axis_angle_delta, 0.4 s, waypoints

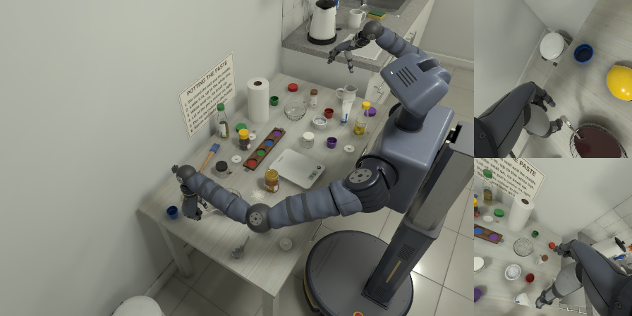R 440 -439 1108, 0 0 -100, 98 -21 0, 96, tips 15 -12 123, 21 106 124, 4 106 125, -13 107 122, -28 104 102. L 603 405 849, -27 -47 -84, -15 -84 51, 16, tips 15 -25 124, 15 -69 125, 7 -43 74, -10 -40 66, -22 -39 60. Base. Camera -18 872 1957, 45 -51 -73, -80 -59 -7

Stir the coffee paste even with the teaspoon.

right position: 0.0 0.0 0.0; thumb: 0.0 0.0 0.0; index: 0.0 0.0 0.0; ring: 0.0 0.0 0.0; little: 0.0 0.0 0.0
left position: -0.9 -1.8 -2.2; rotation: 0.81 -0.28 -0.51 0.6; gripper: 1.6; thumb: 0.0 0.0 0.0; index: 0.1 0.0 0.0; middle: 0.0 0.0 0.0; ring: 0.0 -0.1 0.0; little: 0.0 0.0 0.1
